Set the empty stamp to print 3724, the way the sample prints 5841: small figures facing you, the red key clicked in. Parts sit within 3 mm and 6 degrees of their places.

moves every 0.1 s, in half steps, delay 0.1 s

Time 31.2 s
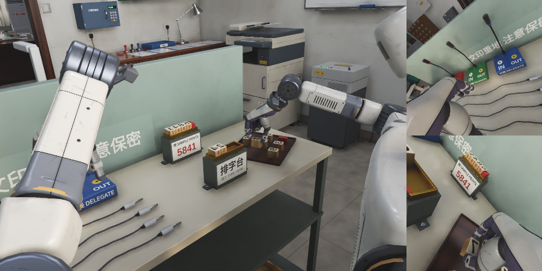C523 R540615510500600500413500550016t515524624i515567625m507543565r490541557l478540552e635590468 L434570386500600500587500450096t515512623i521394624m504394625r487393622l472396602e457561300

R452424442500516500500e494316500
R447430432500520500500e476320491
R440444426500522500500t501521494m500501499r500501499l500501499
R435456422499522502500
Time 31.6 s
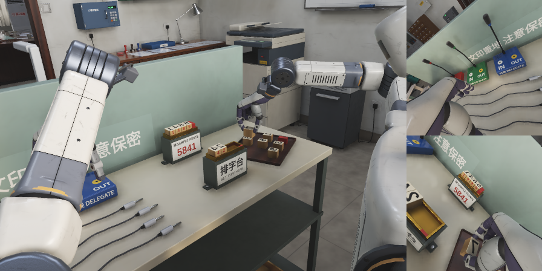C523 R531600498500600500420500560017t515524624i515567625m507544563r490541557l478541552e633559469 L434570385500600500587500450096t515512623i521394624m504394625r487393622l472396602e457561300

R432472419499522502500
R433486418499522502500
R438500424500520500500
R449506436500518500500
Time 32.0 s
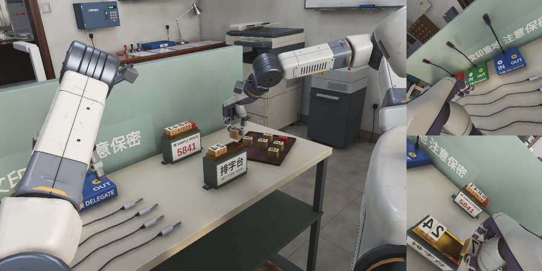C523 R517595481500600500430500571017t515524624i515567625m507545562r490542556l478542551e619536465 L434570385500600500587500450096t515512623i521394624m504394625r487393622l472396602e457561300

R467512459499512502500
R484514479499508502500
R495510493
hold
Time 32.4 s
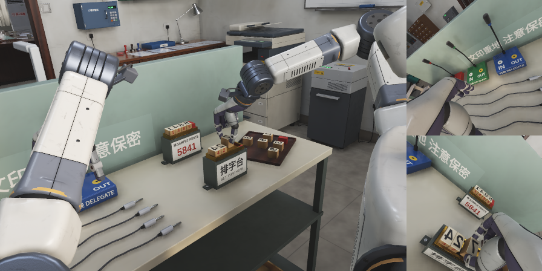C523 R511598474500600500436500577017t515524624i515567625m507545562r490542556l478542551e608527463 L434570386500600500587500450096t515512623i521394624m504394625r487393622l472396602e457561300

hold
R499504502
R496508502500498500500
R496512502
R497514500
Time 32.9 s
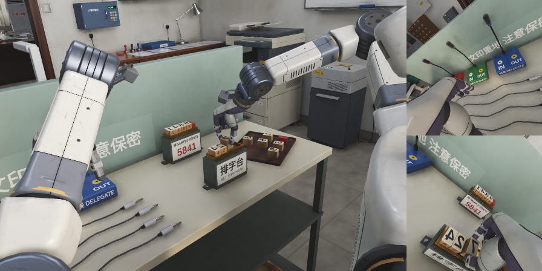C523 R511599474500600500435500576017t515524624i515567625m507545562r490542556l478542551e607527463 L434570386500600500587500450096t515512623i521394624m504394625r487393622l472396602e457561300

R498514499
R497512497
R497512497
R497508497
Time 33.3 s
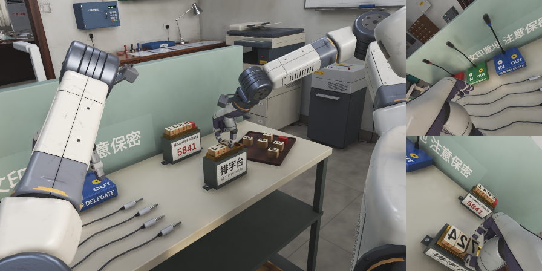C523 R510602474500600500435500576017t515524624i515567625m507545562r490542556l478542551e606528463 L434570386500600500587500450096t515512623i521394624m504394625r487393622l472396602e457561300

hold
R500502500
R500502500
hold
hold
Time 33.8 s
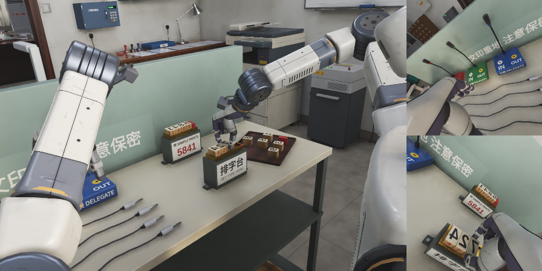C523 R510603474500600500435500576017t515524624i515567625m507545562r490542556l478542551e605528464 L434570386500600500587500450096t515512623i521394624m504394625r487393622l472396602e457561300

hold
Rt501511498i502489498
Rt500499500i500499500
Rt500498500i500502500
Rt500496500i500504500
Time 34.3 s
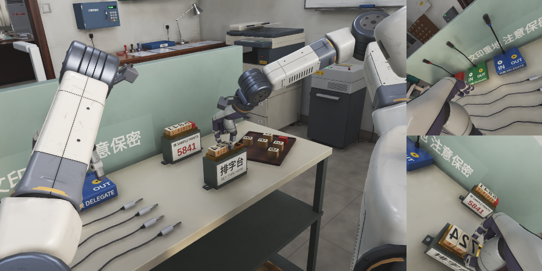C523 R510603474500600500435500576018t515523624i515568626m507545562r490542556l478542551e605528464 L434570386500600500587500450096t515512623i521394624m504394625r487393622l472396602e457561300

Rt500494500i500508500m500499503r500499502l500499501
Rm500499506r500499506l501498505
Rt500498500r500500505l500499503
Ri500501500m499500506r500499503l501498505
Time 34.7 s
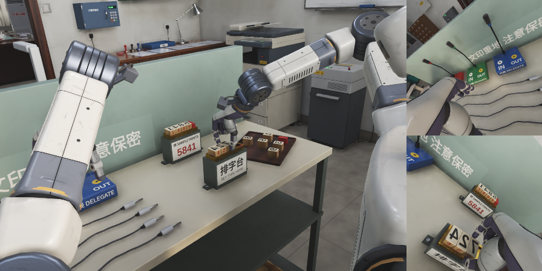C523 R510603474500600500435500576028t514517624i515575626m507544565r490541558l478541553e605528464 L434570386500600500587500450096t515512623i521394624m504394625r487393622l472396602e457561300

R500494500t501501500m499500506r500500502l501499504
R500484500
R508472506500498500500m500500502r500500502l500500502
R523464519500496500500m500500501r500500502l500500502
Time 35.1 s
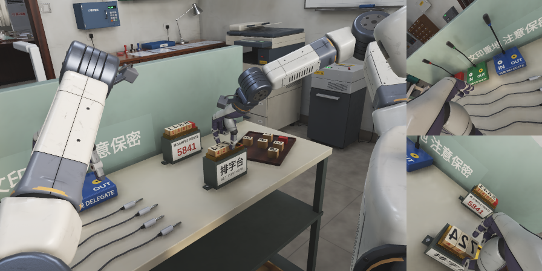C523 R510601474500600500435500576028t515517624i515576626m506544573r490541563l479539558e605527463 L434570386500600500587500450096t515512623i521394624m504394625r487393622l472396602e457561300

R546468539500492500500m500500501
R570482559500488500500r500500502
R584500571500484500500
R589512575500484500500
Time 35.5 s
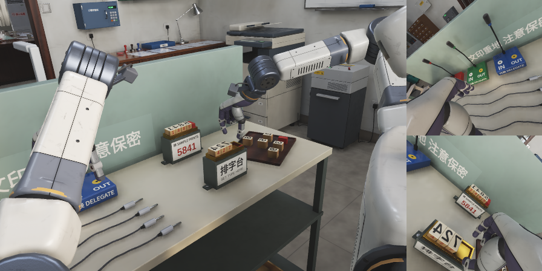C523 R518595480500600500431500573028t515518624i515576626m506544574r490541565l479539560e618533464 L434570385500600500587500450096t515512623i521394624m504394625r487393622l472396602e457561300

R575518563500486500500
R550518543500490500500
R532514527501494498500e526584509
R526512522501494498500e517564504
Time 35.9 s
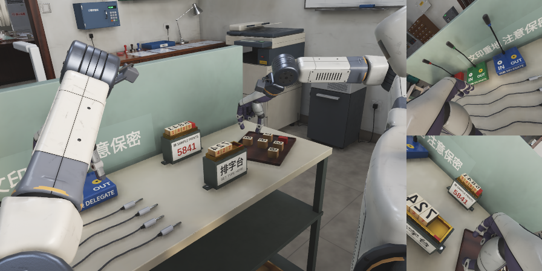C523 R533598493499600500425500566028t515518624i515576626m506544574r490541566l479539560e634556468 L434570386500600500587500450096t515512623i521394624m504394625r487393622l472396602e457561300

R526514522500494497500
R526514522500494500500
R535520530500494500500
R555530546500490500500
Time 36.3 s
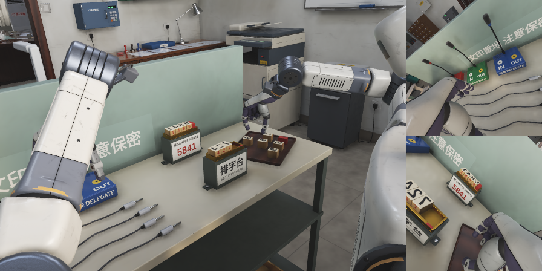C523 R538601497500600499422500562028t515518624i515576626m506544574r490541566l479539560e638565467 L434570386500600500587500450096t515512623i521394624m504394625r487393622l472396602e457561300

R573542559500488500500
R583548570500486500500
R578548566500486500500
R566546555501488498500
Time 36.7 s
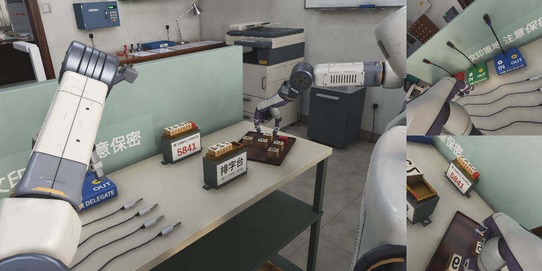C523 R551608508500600500417500556028t515518624i515576626m506544574r490541566l479539560e646554460 L434570385500600500587500450096t515512623i521394624m504394625r487393622l472396602e457561300

R547542540501490498500
R528534523
R511524509
hold
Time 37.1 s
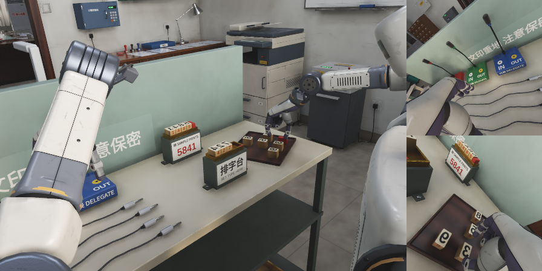C523 R561617517500600500414500550028t515518624i515576626m506544574r490541566l479539560e648555459 L434570386500600500587500450096t515512623i521394624m504394625r487393622l472396602e457561300

hold
hold
hold
R503514500
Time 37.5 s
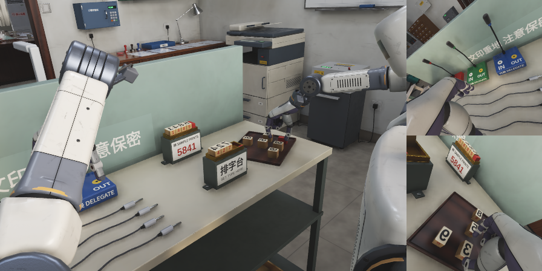C523 R561618517500600500414500550028t515518624i515576626m506544574r490541566l479539560e648555459 L434570385500600500587500450096t515512623i521394624m504394625r487393622l472396602e457561300

R503526500500498500500
R501534498
R500532500
R500522500
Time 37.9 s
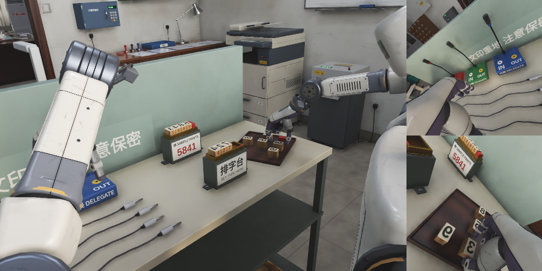C523 R562623517500600500413500550028t515518624i515576626m506544574r490541566l479539560e648556459 L434570386500600500587500450096t515512623i521394624m504394625r487393622l472396602e457561300

hold
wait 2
Rt500505500i500494499
hold
Ri500494500
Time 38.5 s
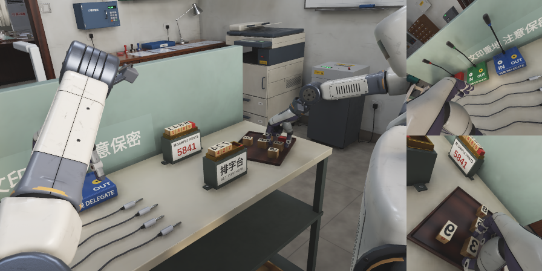C523 R562625517500600500413500550026t515519624i515575626m506544574r490541566l479539560e647556460 L434570386500600500587500450096t515512623i521394624m504394625r487393622l472396602e457561300

Rt500503500i500496500
Rt500503500i500496500
Rt500504500i500495500
Ri501496499
Rt501511497i502488497m500500498r500500498l500500498
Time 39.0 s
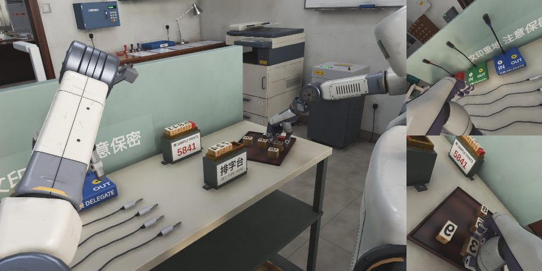C523 R562625517500600500413500550019t515523624i515570626m506544574r490541566l479539560e647556460 L434570386500600500587500450096t515512623i521394624m504394625r487393622l472396602e457561300

Rt502519495i503481494m500500497r500500497
Rt501520494i502480494m500500497l501500497
Rt501520495i502479494m500500497r500500497
Rm500500497l501501497
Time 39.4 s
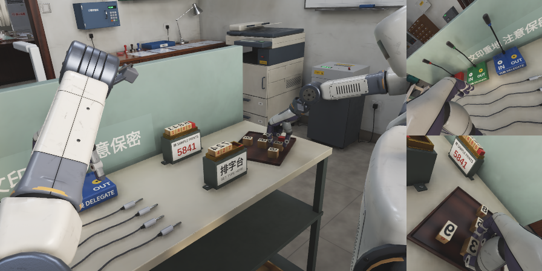C523 R562625517500600500413500550016t516525624i516568625m506544571r491541563l479539558e647556459 L434570386500600500587500450096t515512623i521394624m504394625r487393622l472396602e457561300

R500494500t502520494m500500497r499500497
R500484500t502521494m500500497r499500497l500500498
R498466499m500500497l500500498
R497446497m500500497r500501497l500500498
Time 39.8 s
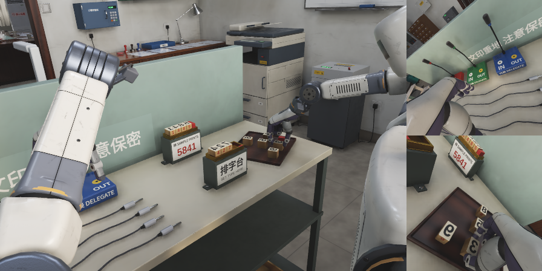C523 R562624517500600500413500550016t515524624i515568625m506544567r490541560l479540555e647556459 L434570386500600500587500450096t515512623i521394624m504394625r487393622l472396602e457561300

R482434485500504500500
R459434465500510500500m500501498l500501498
R437442447500514500500
R425450437500516500500m500501498r500501499
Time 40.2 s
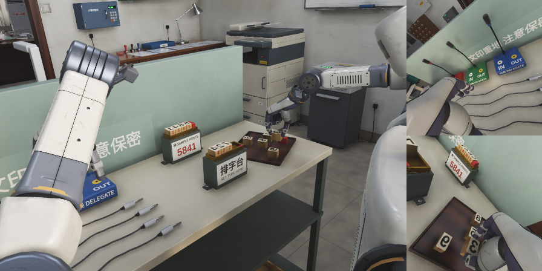C523 R558612514500600500415500552016t515525624i515568625m506544564r490541557l478540552e648554458 L434570386500600500587500450096t515512623i521394624m504394625r487393622l472396602e457561300

R424458436500516500500
R422460434500516500500
R430466444500514500500e448602553
R448474459499512502500e432660555
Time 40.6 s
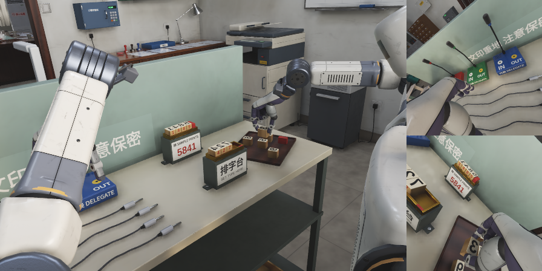C523 R543603501501600500421500561017t515525624i515568625m506545562r490542556l478541551e642558464 L434570385500600500587500450096t515512623i521394624m504394625r487393622l472396602e457561300

R465482470499510502500e410684545
R469482474499508502500e405642529
R465482470500508500500e412582520
R451482459501510498500e406546518
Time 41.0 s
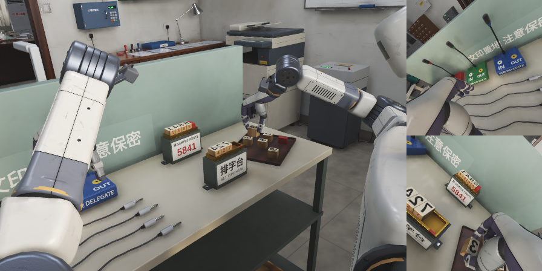C523 R534599494499600500426500567017t515525624i515568625m506545562r490542556l478541551e626588473 L434570386500600500587500450096t515512623i521394624m504394625r487393622l472396602e457561300

R434486442500514497500e388530518
R427492438501514498500e395510516
R433500443500514500500e420492511
R454508461500510500500e455488507
